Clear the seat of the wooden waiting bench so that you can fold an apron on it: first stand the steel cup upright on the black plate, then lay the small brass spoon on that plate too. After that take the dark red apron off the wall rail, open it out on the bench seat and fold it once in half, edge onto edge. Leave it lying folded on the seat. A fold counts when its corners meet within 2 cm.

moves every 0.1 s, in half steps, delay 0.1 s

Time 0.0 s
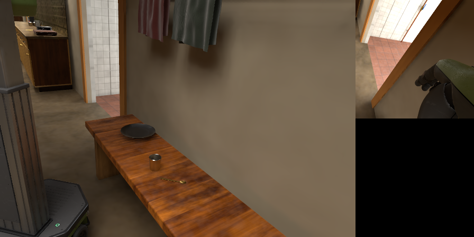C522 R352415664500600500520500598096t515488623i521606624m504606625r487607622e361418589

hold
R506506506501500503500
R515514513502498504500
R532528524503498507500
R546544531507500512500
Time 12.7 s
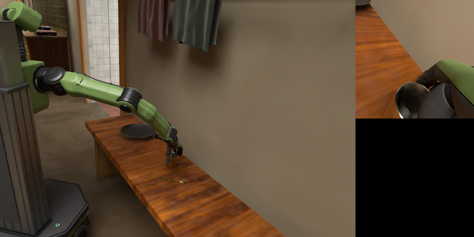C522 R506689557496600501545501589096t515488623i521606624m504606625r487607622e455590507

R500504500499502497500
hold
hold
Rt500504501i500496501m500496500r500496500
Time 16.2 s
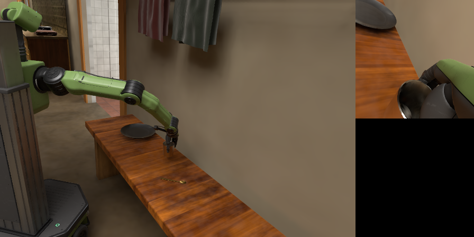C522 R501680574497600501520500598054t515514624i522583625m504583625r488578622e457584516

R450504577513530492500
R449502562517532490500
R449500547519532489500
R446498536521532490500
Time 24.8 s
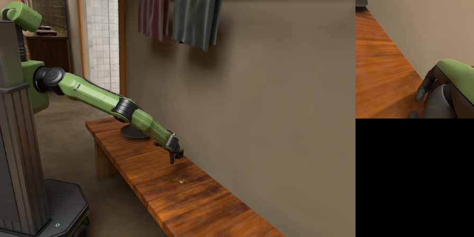C522 R511690549501599511540490591009t517530607i518564607m506543574r490540566e452599500

R514506384487504505500
R511504399489504502500
R507504422491504499500
R503504449493504500500
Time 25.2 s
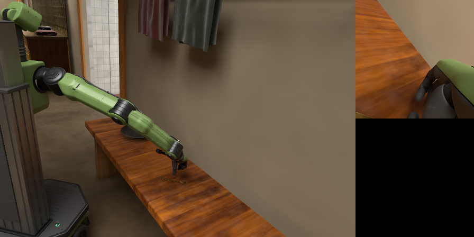C522 R514691525498600502543499590010t518529606i518565608m506543574r490540566e450600496

R501502477
hold
hold
hold
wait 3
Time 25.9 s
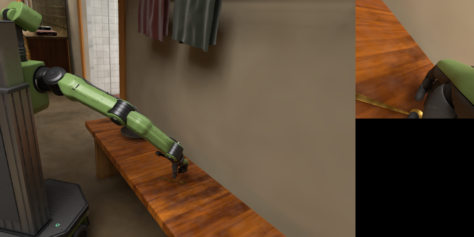C522 R515692520499600500544501590010t518529606i518565608m506543574r490540566e450601495

hold
R499514504498504496500
R499530509497508491500
R499538509498510489500
R498538506499512487500
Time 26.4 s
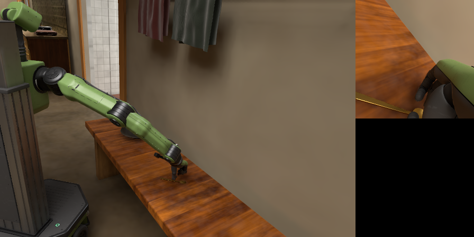C522 R515696521503600498548500588010t518529606i518565608m506543574r490540566e449602494

R499532502498510489500
R499522502498506492500
R500516500499504494500
R500514500499504494500
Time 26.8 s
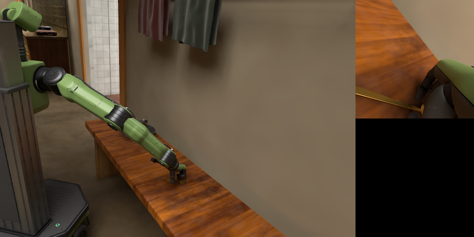C522 R515702522510599497553498585010t518529606i518565608m506543574r490540566e447606492

R500510500
hold
R500500500
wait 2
R500502500500502500500
R500504500501502498500
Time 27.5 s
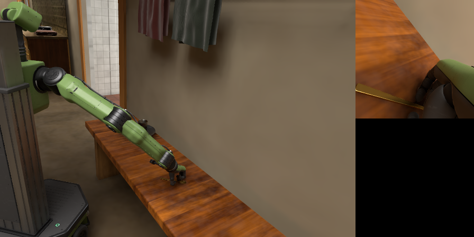C522 R515704522512599496554497584010t518529606i518565608m506543574r490540566e446608492

R500504500
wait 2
Rt499500501
Rt500504501i500496501
hold
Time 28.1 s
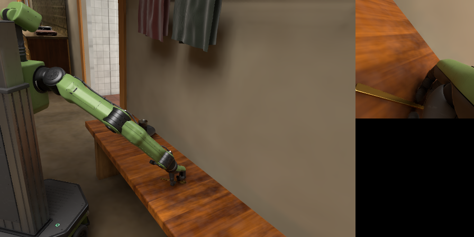C522 R515704522513599497555496583010t518529606i518565607m506543574r490540566e446608492

Rt500504500i500495500
Rt500503500i501495500
Ri501495500
Rt500502500i501495500
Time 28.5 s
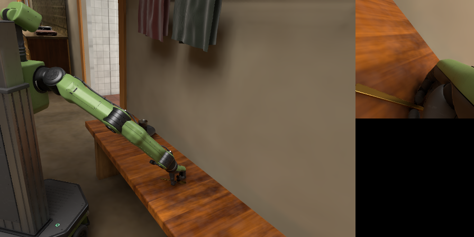C522 R515704522513599497555496583002t518534606i519559608m506543574r490540566e446608492

Rt500499500i499500500
Rt500500499i500499499m500500499r500500499
Rt500502498i500497498m500500497r500500497
hold
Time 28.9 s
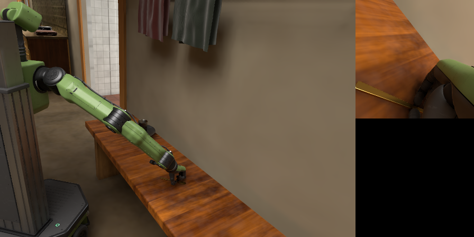C522 R515704522513599497555496583001t517534606i519557607m506543574r490540565e446608492

Rt500503499m500500497r500500497
Ri500497499m500500497r500500497
Rm500500497
Rm500500497r500500497
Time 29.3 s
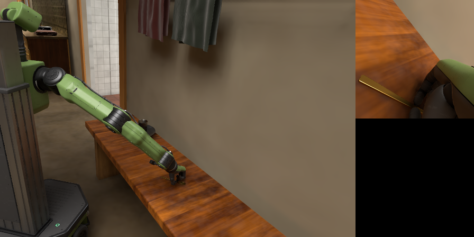C522 R515704522513599497555496583000t518535605i519557607m506543570r490540562e446608492

Ri501496499m500500497
hold
Rm500501498r500501499
hold
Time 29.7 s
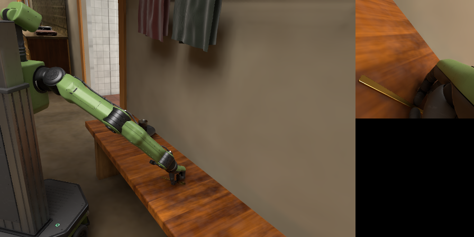C522 R515704522513599497555496583000t518535605i519557607m506544566r490541559e446608492

hold
Rm500500499r500501499
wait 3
R500494500499498504500
R500484500500496507500
R500474500500494507500t501503499i500496498
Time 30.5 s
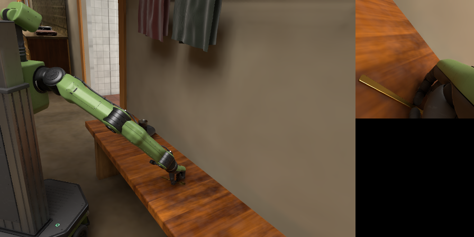C522 R515704521510599497554497584000t517535605i519556607m506544565r490542557e447607492

R500466500502492508500
R500454500503488514500
R502444501505484518500
R502444501506484516500
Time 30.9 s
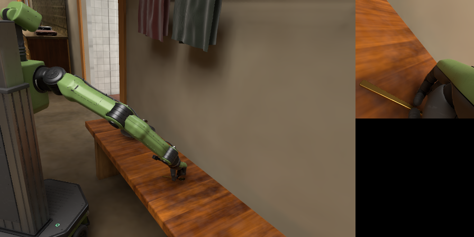C522 R515697522504600498549500587000t518535606i519556607m506544564r490542557e448603494

R500456500504488512500
R500474500
R500492500501498503500
hold
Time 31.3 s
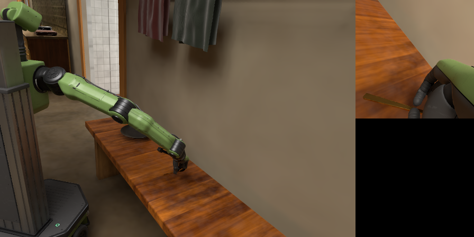C522 R514688522495600501541501591000t518535606i519556607m506544564r490542557e451599497

hold
R501478498503496507500
R501458503505492511500
R500452536503488509500
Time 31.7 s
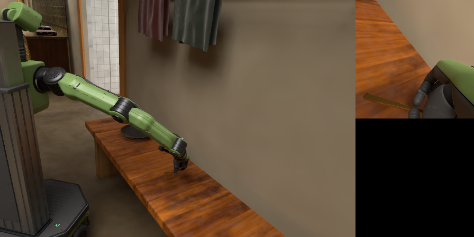C522 R515683522490599503538501592000t518535606i519556607m506544564r490542557e451598498

R494460569503486507500
R490474590502488504500
R487488598504490501500
R484498598504492498500t500504499i501497499
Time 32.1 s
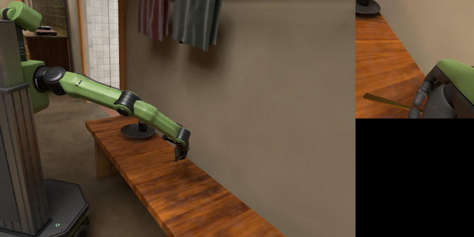C522 R513677537487599503530501595000t518535606i519556607m506544564r490542557e454593503

R482502599505494496500t499502499i500498499m500500501r500500501
R477504598507496493500m500500502r500500502
R475504597508498491500m500500503r500499502
R472504595510500492500t500503499i500497499
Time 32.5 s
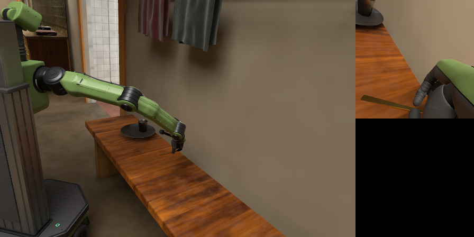C522 R508678559491599507526496596000t517535606i519556608m506544566r490542559e456589508

R467504591511502491500m500500501
R461504590513506487500t501504498m500500499r500500499
R456502586516510487500t501505498i501496498r500501499
R448502583519512486500m500500498r500501498
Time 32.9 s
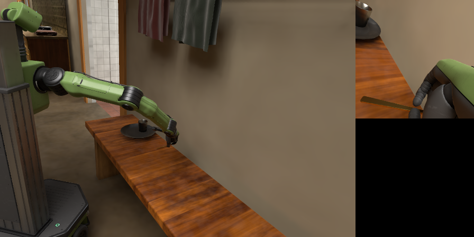C522 R501679579499599516529485595000t518535606i519556608m506544567r490541559e456589510

R445502581520516485500
R440500578520520485500
R433498573519522486500
R430498568516524487500t500503498i500497498
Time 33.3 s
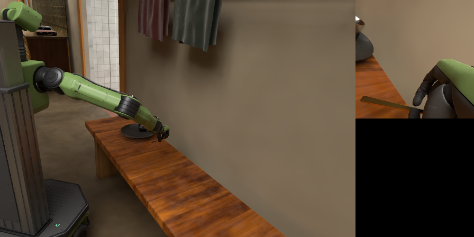C522 R487679599514594530539467586000t518535607i519556608m506544565r490542557e452603504

R430498568514526490500t500503499m500500501r500500501
R428498570509526494500m500500502r500499502
R427498572504526498500
R427498572498524503500m500500502
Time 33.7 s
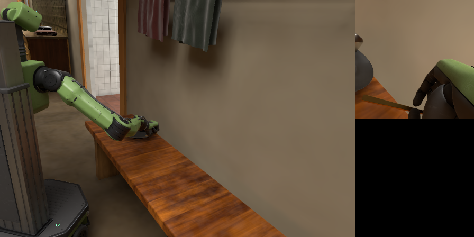C522 R473678612524591533551459575000t517535607i519555608m506544566r490542559e443623504

R427496572492520509500
R430496571485516512500
R430498571482512517500
R430502571478506521500
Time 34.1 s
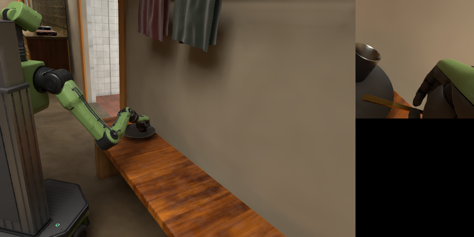C522 R457677627521595522564469570000t517535607i519555608m506544568r490541559e426646522

R431504569475502522500
R435512567474498524500
R441522559475496522500
R463532537485496514500
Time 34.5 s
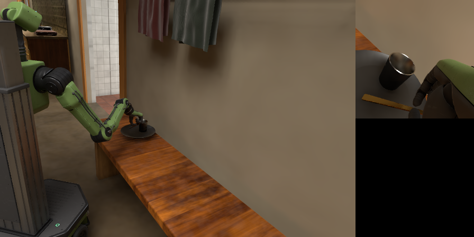C522 R442680641505600504568494573000t517535607i519555608m506544568r490541559e411652548

R485538514496498507500
R499536502
R502530497502498501500
R501526498
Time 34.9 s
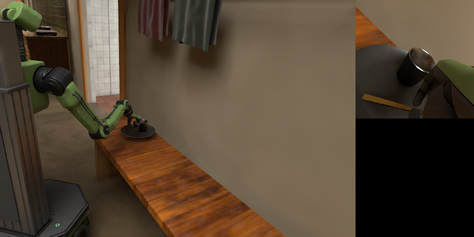C522 R439687644500600500567500574000t517535607i519555608m506544568r490541559e406652555

R500526500
R500528500500498500500
R498528499500498500500
R498526499
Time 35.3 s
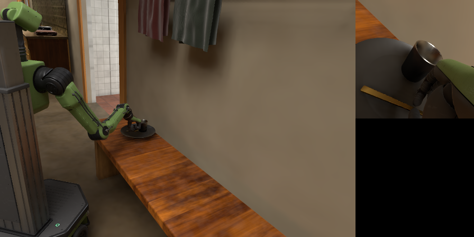C522 R439693644500600500566500575000t517535607i519555608m506544568r490541559e405653554

R500526500500498500500
R500526500
R500524500
R500514500500500500500t500504498i500498500r500500501
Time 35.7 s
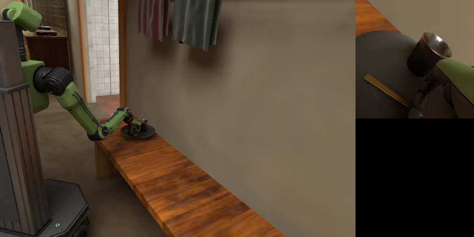C522 R439699644500600500565500576000t518535607i519555608m506544568r490541559e405653554

hold
hold
Rt500502498
Rt500501500i500499500
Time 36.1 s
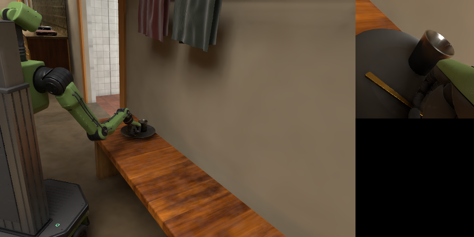C522 R439700644499600500565500576000t517535607i518556608m506544568r490541560e404653554

Rt500499500i500501500
Rt500498500i500502500
Rt500496500i499504500
Rt500494501i499505500
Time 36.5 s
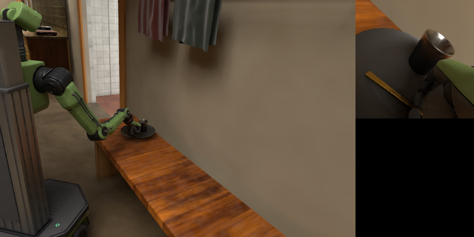C522 R439700644499600500565501576003t517533607i518558608m506544568r490541560e404653554

Rt500497500i499506499m500500502r500499502
Rt500498500r500499504
Ri500502500m500501503r500499504
Rm500500504r500500503
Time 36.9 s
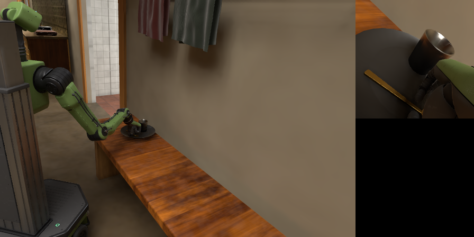C522 R439700644499600500565500576009t517530607i518564608m506544570r490540563e404653554

Rm500499504r500500502
hold
hold
R500484500
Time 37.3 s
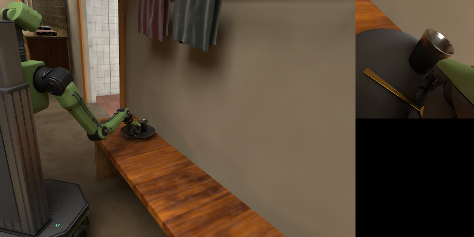C522 R439700644499600500565501576009t517530607i518564608m506543574r490540566e404653554

R500464500500502500500
R500446500501504498500
R500434500499504497500
R500418500498504499500
